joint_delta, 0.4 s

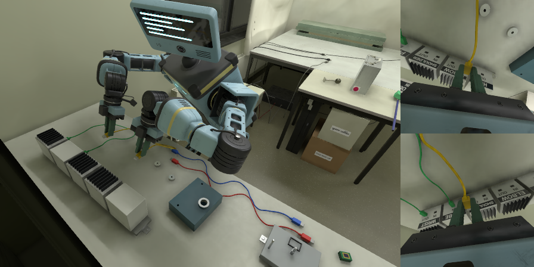R joints 131 11 -86 93 -99 83 -113, 539 52 158, 32 18 -93, -30 95 8, 16. L joints 136 54 -88 130 -97 92 -75, 465 224 161, 37 4 -93, -47 87 -14, 16. Torso joints 333. Base. Camera 614 816 729, -45 -64 -62, -85 52 7

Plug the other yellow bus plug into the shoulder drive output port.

R430447460389455423399484 L407495455432386415406484 B500500500
